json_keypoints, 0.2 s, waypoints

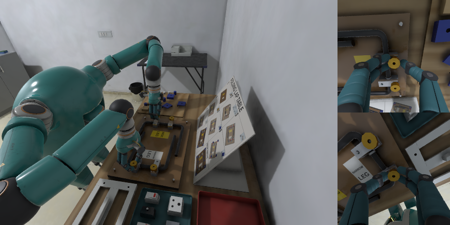R 417 -206 62, 0 0 -100, -51 -86 0, 20, tips 0 -21 146, 12 16 148, -12 16 148. L 426 114 63, 0 0 -100, 13 99 0, 21, tips 0 22 146, 12 -16 147, -12 -16 147. Base. Camera 647 -591 563, -18 82 -55, 98 19 -4
{"right": {"points": [417.5, -205.9, 182.4, 427.4, -188.4, 62.4, 407.2, -222.8, 62.4], "thumb": [0.0, -21.1, 145.9], "index": [11.5, 15.9, 147.6], "middle": [-11.5, 15.8, 147.6]}, "left": {"points": [426.7, 113.5, 182.7, 429.0, 134.4, 62.8, 423.9, 93.8, 62.6], "thumb": [0.0, 22.2, 145.6], "index": [11.5, -15.6, 147.0], "middle": [-11.5, -15.9, 147.0]}, "base": [0.0, 0.0, 0.000]}

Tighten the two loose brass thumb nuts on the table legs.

{"right": {"points": [417.5, -205.9, 182.0, 423.4, -195.0, 62.1, 411.1, -215.9, 62.0], "thumb": [0.0, -13.6, 143.4], "index": [11.5, 12.1, 145.5], "middle": [-11.5, 12.3, 145.6]}, "left": {"points": [426.8, 113.6, 182.6, 428.2, 126.9, 62.7, 425.0, 101.5, 62.6], "thumb": [0.0, 17.7, 144.6], "index": [11.5, -13.3, 146.1], "middle": [-11.5, -13.6, 146.1]}, "base": [0.1, 0.2, 0.000]}
